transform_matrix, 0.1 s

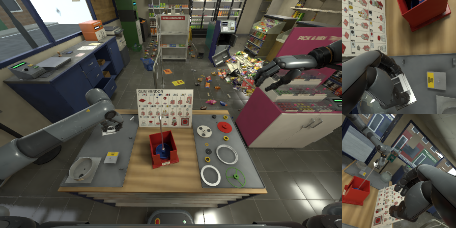R 518 -360 504, 8 39 -92, 18 90 40, 33, tips 17 22 124, 26 71 125, 6 71 125, -13 40 67. L 505 329 235, -18 57 -81, -58 60 55, 36, tips 17 -20 124, 26 -72 125, 6 -73 124, -14 -43 57. Base. Head 0 46. Camera 131 0 742, 70 0 -72, 0 -100 0
right matrix: -0.981 0.176 0.085 0.518 0.195 0.900 0.389 -0.360 -0.008 0.398 -0.917 0.504; gripper: 0.033; thumb: 0.017 0.022 0.124; index: 0.026 0.071 0.125; middle: 0.006 0.071 0.125; ring: -0.013 0.040 0.067
left matrix: -0.797 -0.577 -0.177 0.505 -0.562 0.604 0.565 0.329 -0.219 0.550 -0.806 0.235; gripper: 0.036; thumb: 0.017 -0.020 0.124; index: 0.026 -0.072 0.125; middle: 0.006 -0.073 0.124; ring: -0.014 -0.043 0.057
base: 0.000 0.000 0.000
head: 0.000 0.802

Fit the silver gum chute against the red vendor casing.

right matrix: -0.981 0.176 0.085 0.518 0.195 0.900 0.390 -0.360 -0.008 0.399 -0.917 0.504; index: 0.026 0.072 0.125
left matrix: -0.824 -0.560 -0.088 0.497 -0.470 0.589 0.657 0.309 -0.316 0.583 -0.748 0.240; gripper: 0.021; thumb: 0.020 -0.044 0.118; index: 0.025 -0.059 0.122; middle: 0.006 -0.063 0.121; ring: -0.013 -0.043 0.057
